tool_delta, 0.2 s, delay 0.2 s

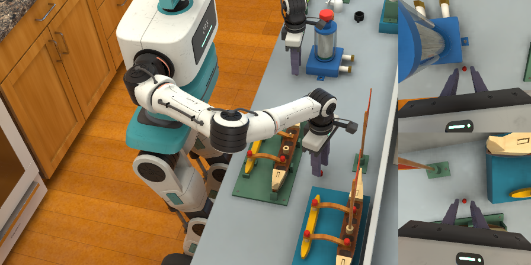R 172 1330 1084, 0 100 0, -58 0 -81, 36. L 155 1334 1537, 0 100 0, -27 0 -96, 36. Base. Camera 1368, -10 72 69, 99 14 0

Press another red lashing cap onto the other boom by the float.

R500500500 L502501518
